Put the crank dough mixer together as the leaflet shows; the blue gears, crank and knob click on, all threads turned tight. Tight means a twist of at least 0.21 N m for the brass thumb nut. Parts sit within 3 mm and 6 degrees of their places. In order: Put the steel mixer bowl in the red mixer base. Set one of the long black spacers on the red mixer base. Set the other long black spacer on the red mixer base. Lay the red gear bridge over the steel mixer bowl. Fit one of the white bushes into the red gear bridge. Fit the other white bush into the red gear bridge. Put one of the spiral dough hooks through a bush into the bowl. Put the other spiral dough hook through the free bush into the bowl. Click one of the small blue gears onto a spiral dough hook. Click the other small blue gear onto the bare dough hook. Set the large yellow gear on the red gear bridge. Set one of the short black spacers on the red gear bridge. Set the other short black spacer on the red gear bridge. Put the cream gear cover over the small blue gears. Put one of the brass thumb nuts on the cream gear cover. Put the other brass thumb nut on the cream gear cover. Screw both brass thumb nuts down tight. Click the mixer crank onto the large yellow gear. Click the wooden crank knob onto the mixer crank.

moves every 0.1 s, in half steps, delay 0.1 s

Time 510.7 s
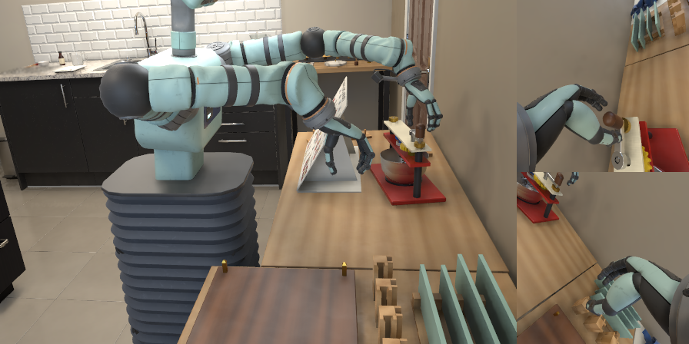C522 R537588472500600500600500505039t512513604i520565605m505566605e444538447 L600594559500600500441500581051t512492605i520429606m506429605e539547633

L484436542
L473454568
L467468584
L468476588e480476583
L470482577
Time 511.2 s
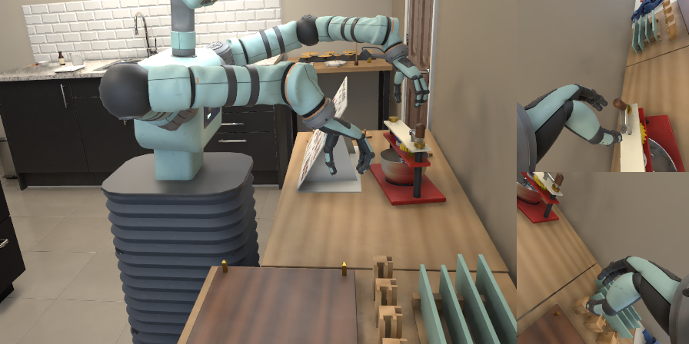C522 R537588472500600500600500505039t512513604i520565605m505566605e444538447 L594582574501600500441500580051t512492605i520429606m506429605e537539649

L473484562
L481488547
L488492533
L494494520
L496496509
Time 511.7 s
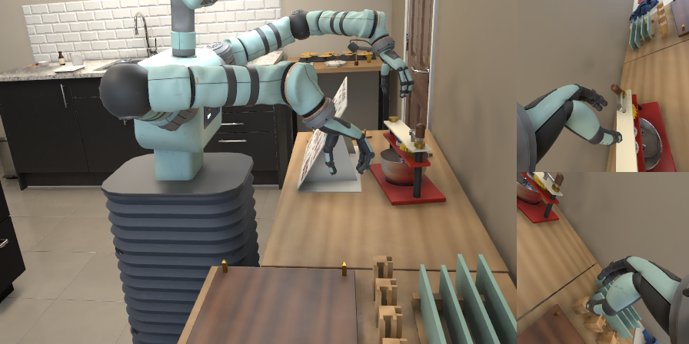C522 R537588472500600500600500505039t512513604i520565605m505566605e444538447 L589579587500600500441500581051t512492605i520429606m506429605e531536664

hold
hold
hold
hold
hold
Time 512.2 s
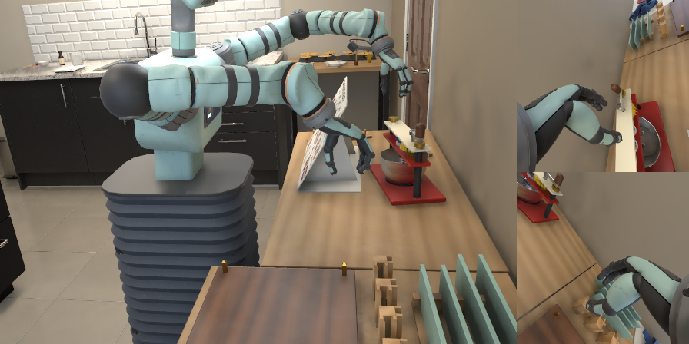C522 R537588472500600500600500505039t512513604i520565605m505566605e444538447 L589579587500600500441500581051t512492605i520429606m506429605e531536664

hold
hold
hold
hold
hold
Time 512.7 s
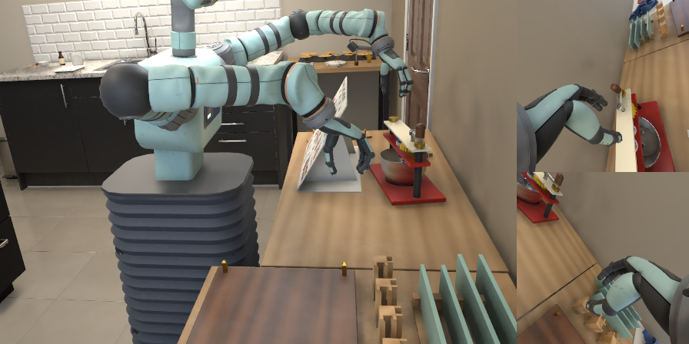C522 R537588472500600500600500505039t512513604i520565605m505566605e444538447 L589579587500600500441500581051t512492605i520429606m506429605e531536664

done
